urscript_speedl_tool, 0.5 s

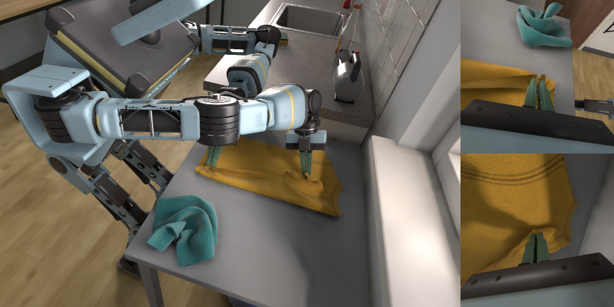R 279 598 602, 17 89 -42, 90 -31 -29, 3. L -9 604 618, -23 66 -72, -95 0 30, 5. Base. Camera 1437, 5 67 74, 100 -8 0

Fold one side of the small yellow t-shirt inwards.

speedl(in_tool([-0.015, 0.000, 0.006, 0.00, 0.00, 0.00]), a=5) # right
rq_move(253) # right
speedl(in_tool([0.011, 0.000, 0.012, 0.00, 0.00, 0.00]), a=5) # left
rq_move(240) # left
set_base([0.000, 0.000, 0.000])
